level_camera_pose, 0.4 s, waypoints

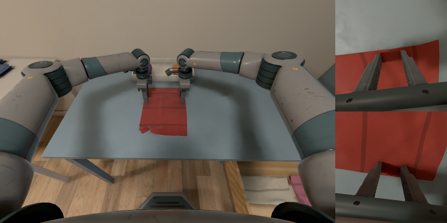R 87 596 562, 0 100 0, 0 0 100, 42. L -126 596 561, -1 100 0, 0 0 100, 44. Base. Head 0 52. Camera 1432, 0 79 61, 100 0 0
R522649391500600500500500600042 L468649390499600500500500600044 B500500500 E500500

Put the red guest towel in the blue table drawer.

R522650390500600500500500600042 L468650390 B501500500
